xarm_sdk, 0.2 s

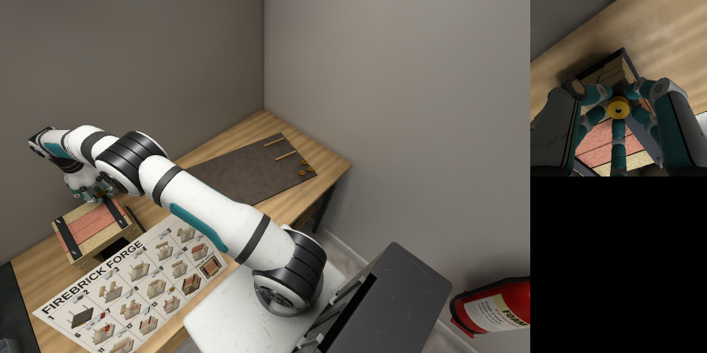R 748 221 180, 0 0 -100, -100 -10 0, 35, tips 0 -26 147, 25 -8 146, 15 21 146, -15 21 146, -25 -8 147. Base. Camera -3 136 899, 43 -43 -79, -70 -71 0
arm.set_servo_cartesian([747.6, 221.5, 179.8, 179.8, -0.3, -84.3])
arm.set_gripper_position(191)
arm.move_thumb(0.0, -26.0, 146.8)
arm.move_index(25.2, -8.5, 146.3)
arm.move_middle(14.9, 20.6, 146.2)
arm.move_ring(-15.1, 20.8, 146.1)
arm.move_little(-24.6, -8.1, 146.8)
base.move(0.0, 0.0, 0.0)

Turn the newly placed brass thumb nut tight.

arm.set_servo_cartesian([747.6, 221.4, 180.0, 179.8, -0.2, -84.4])
arm.set_gripper_position(146)
arm.move_thumb(0.0, -21.0, 146.8)
arm.move_index(19.2, -6.5, 147.3)
arm.move_middle(12.9, 17.6, 147.2)
arm.move_ring(-11.1, 15.8, 147.1)
arm.move_little(-19.6, -6.1, 146.8)
